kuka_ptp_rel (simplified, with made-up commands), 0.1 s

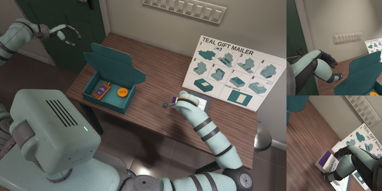R joints 59 76 -39 121 84 -89 80, 526 -253 925, 0 -1 -100, 100 9 0, 51, tips 13 7 104, 17 71 105, 3 71 105. L joints 44 83 -8 104 120 -58 52, 554 281 1096, 11 -70 -70, -98 3 -19, 26, tips 12 -20 104, 18 -58 105, 3 -58 105. Torso joints 181. Base. Camera 91 -223 1686, 46 17 -87, 38 -93 2

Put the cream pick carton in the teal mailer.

R: PTP_REL {A1 2.62, A2 -2.40, A3 -2.22, A4 2.46, A5 0.15, A6 -4.35, A7 6.32}
R: GRIP(36.1)
L: PTP_REL {A1 2.48, A2 -0.59, A3 -1.82, A4 0.18, A5 -1.49, A6 -0.32, A7 2.43}
L: GRIP(25.7)
